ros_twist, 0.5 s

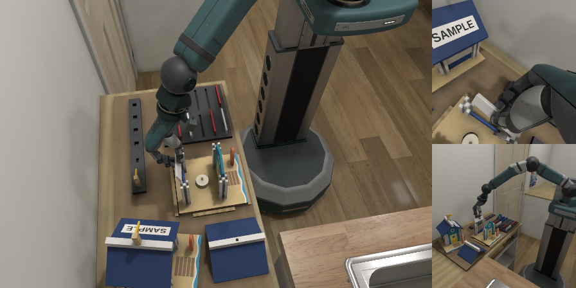R 433 -557 1033, 21 34 -92, 2 -94 -35, 3, tips 15 37 125, 21 56 125, 4 54 126. Base. Camera 866 -542 1741, -54 11 -83, 19 98 1

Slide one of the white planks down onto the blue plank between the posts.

twist: {linear: {x: 0.001, y: 0.006, z: -0.011}, angular: {x: -0.13, y: 0.00, z: 0.16}}
gripper: {position: 0.000}
thumb: {thumb_x: 0.000, thumb_y: 0.000, thumb_z: 0.000}
index: {index_x: 0.000, index_y: 0.000, index_z: 0.000}
middle: {middle_x: 0.000, middle_y: 0.000, middle_z: 0.000}
cmd_vel: {linear: {x: 0.000, y: 0.000}, angular: {z: 0.000}}
